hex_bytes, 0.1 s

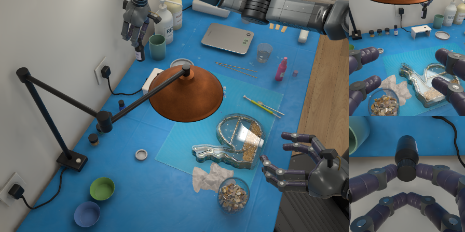R -176 857 1028, -22 97 8, -37 -1 -93, 19, tips 22 -19 174, 22 19 175, -22 6 175, -22 -6 175. L 254 745 430, -66 36 66, 71 -1 71, 74, tips 22 46 176, 22 -47 175, -22 -47 175, -22 47 175. Camera 1054, -1 80 60, 100 2 0

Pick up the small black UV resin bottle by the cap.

86283171B7A281B7ACF918008008008008008008008008008008008008687F485579E7F684C813800800800800800800800800800800800800
